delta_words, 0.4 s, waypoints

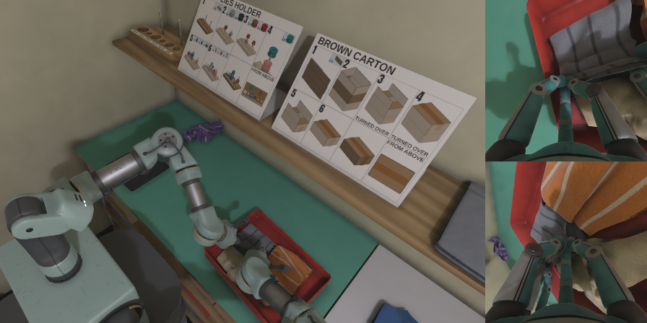R 111 999 514, 14 78 61, -52 58 -62, 0, tips 0 -10 148, 2 5 147, -8 5 148. L 29 994 593, 35 84 42, 79 -3 -61, 0, tips 0 5 148, 5 -3 148, -9 -7 149. Base. Camera 1043, 4 71 70, 100 -6 0

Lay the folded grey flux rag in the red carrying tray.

R right 1 down 4 near 4 cw 1 open 39t500531479i471479470m534481470 L left 5 down 7 tipaway 1 tipleft 1 open 44t500469478i466520467m536522468 B500500500
